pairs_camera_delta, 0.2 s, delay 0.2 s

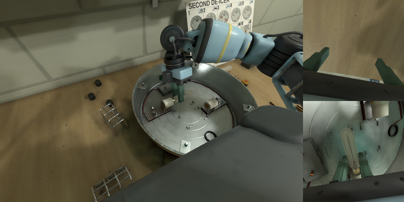R 103 -14 477, 19 85 50, 44 38 -81, 24. L -465 210 172, 1 62 79, 90 -35 26, 110. Base. Head -26 52. Camera 414, 0 -62 -78

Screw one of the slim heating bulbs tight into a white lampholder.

R: position x=-2 y=+0 z=+1 rotation rx=-10.5 ry=+4.5 rz=-3.6 grip=+15 | L: position x=+0 y=+0 z=-1 rotation rx=+0.1 ry=+0.0 rz=+0.0 | base forward=+0 left=+0 turn_left=+0.0 | head pan=+0.1 tilt=+0.0
